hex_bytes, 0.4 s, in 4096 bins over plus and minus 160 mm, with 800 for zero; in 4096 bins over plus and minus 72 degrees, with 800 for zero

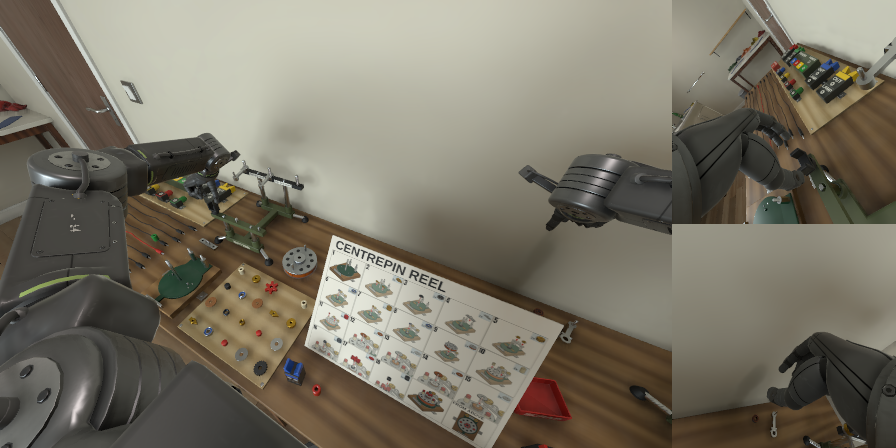R 437 332 359, 14 96 25, 89 -23 38, 14, tips 13 20 104, 13 57 105, 5 36 62, -8 34 55, -18 32 50. L -389 467 615, -1 100 -1, 91 0 -42, 44, tips 12 -11 105, 20 -67 105, 6 -68 105, -8 -34 55, -18 -33 50. Base. Head 30 43. Camera 1475, 0 69 73, 100 0 0

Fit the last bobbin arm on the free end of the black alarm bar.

4D6AB285278E885B07CF8800800800800800800800800800800800800800800800800800800800800800731800800800800800800800800800800800800800800800800800800800800
